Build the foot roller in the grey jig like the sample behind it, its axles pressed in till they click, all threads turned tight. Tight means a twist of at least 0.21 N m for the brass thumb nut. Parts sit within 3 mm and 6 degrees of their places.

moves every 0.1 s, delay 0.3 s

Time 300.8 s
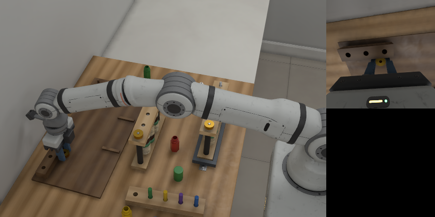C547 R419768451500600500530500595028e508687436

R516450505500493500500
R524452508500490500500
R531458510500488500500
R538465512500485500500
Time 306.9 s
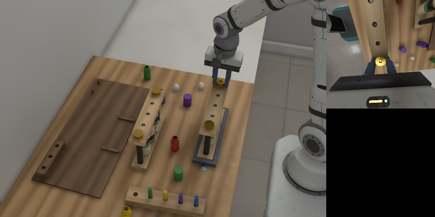C547 R545733498500600500409500542028e587611443

R500502500500558500500
R500502500500558499500
R500502500499557499500
R500502500499557500500
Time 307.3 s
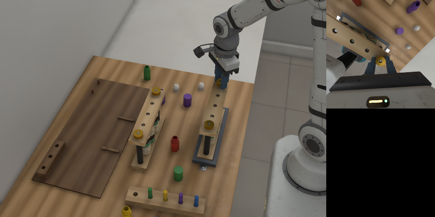C547 R545733498500600500469500595028e587611444

R500502500500558500500
R500502500500558499500
R500501500499558500500
R500501500499558500500
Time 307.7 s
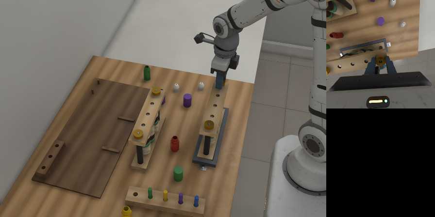C547 R545734498500600500548500587028e587611444

R500501500500558499500
R500501500500557499500
R500501500500557500500
R500501500500557500500
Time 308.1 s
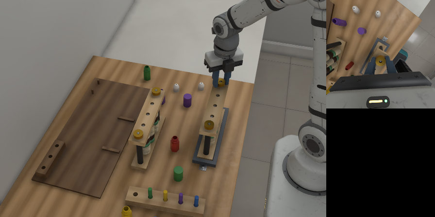C547 R545734498500600500597500523028e587611444

R500501500499557500500
R500501500499557499500
R500501500500558499500
R500501500500557499500
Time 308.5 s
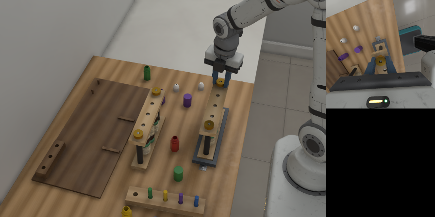C547 R545734498500600500583500445028e587611443

R500501500500557500500
R500501500500557500500
R500501500499557499500
R500501500499553499510
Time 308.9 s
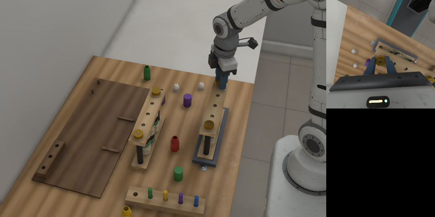C547 R545734498500600500516500401028e587611444

R500501500500535500508
R500501500500514500500
hold
R500500500500498500500
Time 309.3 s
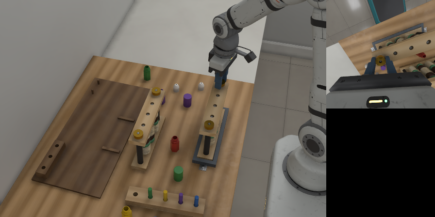C547 R545734498500600500443500418029e587611444

R500501500500492500500
R500501500500483500500
R500501500500467500500
R500500500500454500500
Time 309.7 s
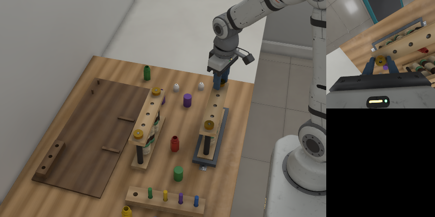C547 R545734498500600500440500420036e587612444

R500500500500447500500
R500500500499446500500
R500500500499446501500
R500500500500446501500
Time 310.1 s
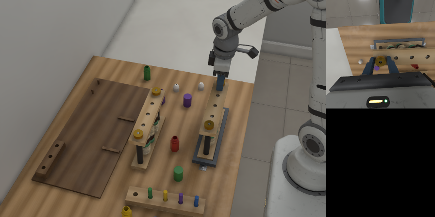C547 R545734498500600500487500401036e587612444

R501500500500446501500
R500500500500445500500
R500500500500445500500
R500500500500446500500
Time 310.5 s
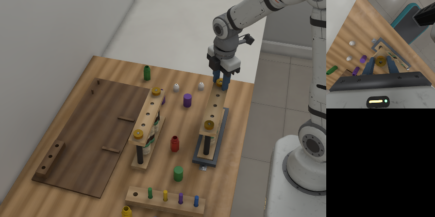C547 R545735498500600500561500421036e587612444

R500500500500446500500
R500500500500446500500
R500500500500446501500
R500499500500446501500
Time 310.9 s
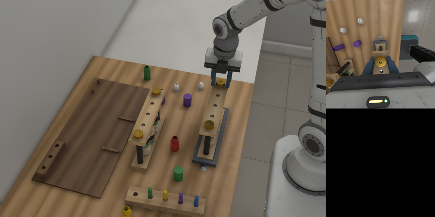C547 R545735498500600500600500497036e586612444

R500499500500446500500
R500500500500445500500
R500500500500445500500
R501500500500446500500
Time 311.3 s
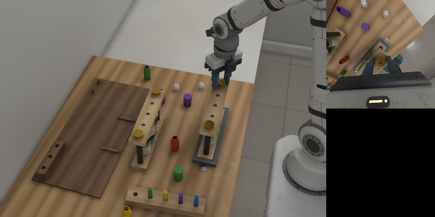C547 R545734498500600500579500561036e587612444

R500500500500446500500
R500500500500446500500
R500500500500446500500
R500500500500446501500
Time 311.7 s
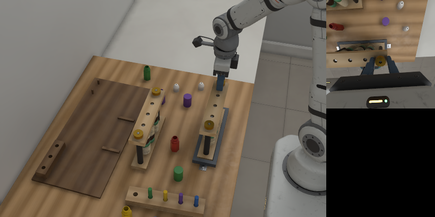C547 R545734498500600500513500599036e587612444

R500500500500446501500
R500500500500446500500
R500499500500445500500
R500500500500449500500
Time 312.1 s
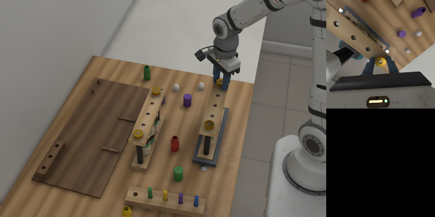C547 R545735498500600500439500580036e586612444

R500500500500467500500
hold
hold
hold
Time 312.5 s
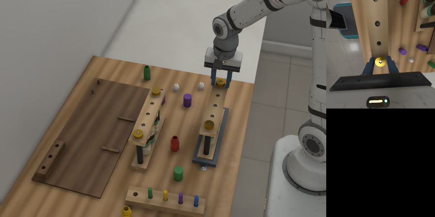C547 R545735498500600500402500518036e586612444

R500500500500500500464
hold
hold
hold
R500499500
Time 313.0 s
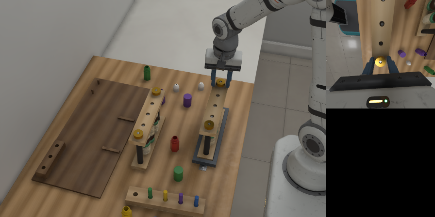C547 R545735498500600500401500513036e586612444

hold
R500499500500512500500
R500499500500534500500
R500499500500550500500
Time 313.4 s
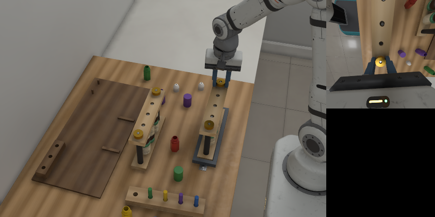C547 R545735498500600500401500513028e586612444

R500499500500555500500
R500499500500556500500
R500499500500556500500
R500499500500556499500
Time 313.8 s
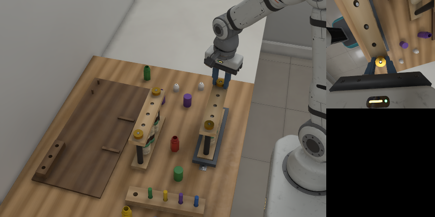C547 R545735498500600500420500560028e586612444

R500499500500556499500
R500499500500556500500
R500499500500556500500
R500499500500557500500
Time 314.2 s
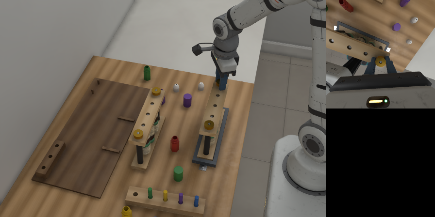C547 R545735498500600500488500599028e586612444

R500499500500557499500
R500499500500556499500
R500499500500556500500
R500499500500556500500
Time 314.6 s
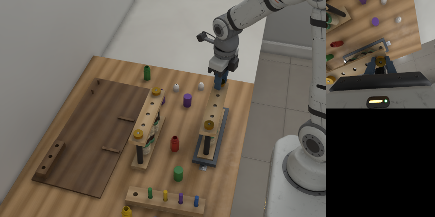C547 R545735498500600500564500577028e587612444

R500499500500556500500
R500499500499556499500
R500499500499556500500
R501499500500556500500
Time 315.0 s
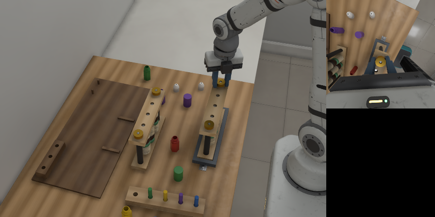C547 R545735498500600500600500497028e586612444

R501499500500556499500
R500499500500556499500
R500499500500556499500
R500499500500556499500
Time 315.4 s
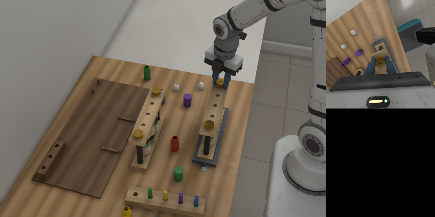C547 R545735498500600500574501433028e587612444

R500499500500556500500
R500498500500556500500
R500498500500557500500
R500498500499545500500
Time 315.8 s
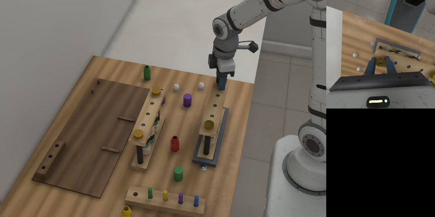C547 R545735498500600500502500400028e586612444

R500498500499523500500
hold
hold
hold
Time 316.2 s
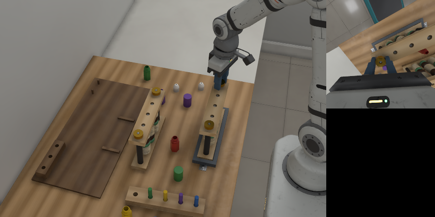C547 R545735498500600500438500422028e586612444

hold
R500497500
hold
R500496500500500500500
hold
R501497500
hold
R501497500500500500510
R500497500500500500508
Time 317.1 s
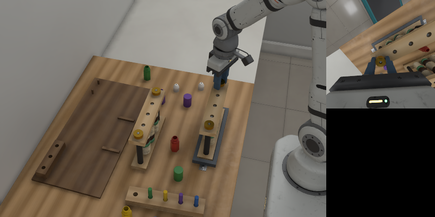C547 R545735498500600500437500423028e586612444

hold
R501498500
hold
hold
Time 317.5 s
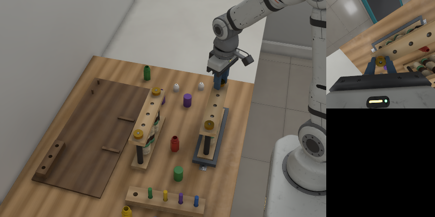C547 R545734498500600501437500423031e587612444

R500500500499488500500
R500500500500466500500
R500500500500449500500
R500500499500444500500
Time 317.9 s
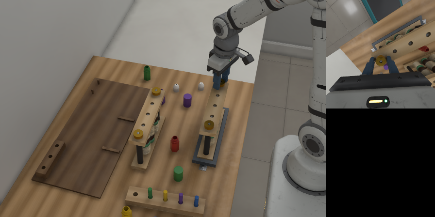C547 R545734498500600500438500422036e587612444

R500500500500443500500
R500500500500443500500
R500500500500443501500
R500499500499443501500
